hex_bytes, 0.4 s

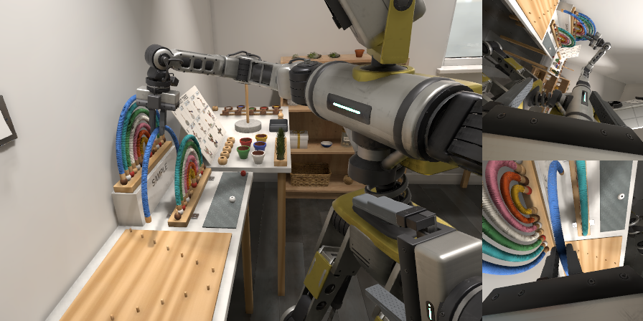R -262 298 892, -18 98 1, 98 18 -8, 16. L 141 258 295, -27 25 93, -15 -96 22, 110. Base. Camera 587, -2 42 91, 100 5 0

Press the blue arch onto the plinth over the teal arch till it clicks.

BC593E85D8078077D0FFF800800800800800800000800800800
